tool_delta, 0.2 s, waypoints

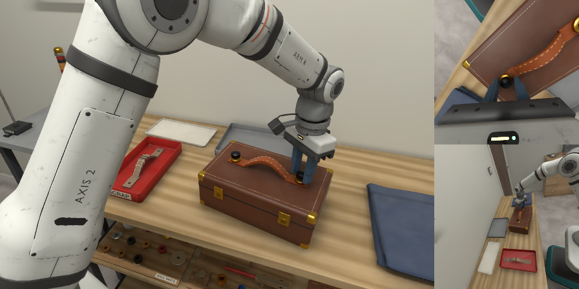R 195 416 496, 0 100 -1, -42 1 91, 32. Camera 1355, -1 56 83, 100 1 0

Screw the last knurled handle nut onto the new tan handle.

R500499500500500500468
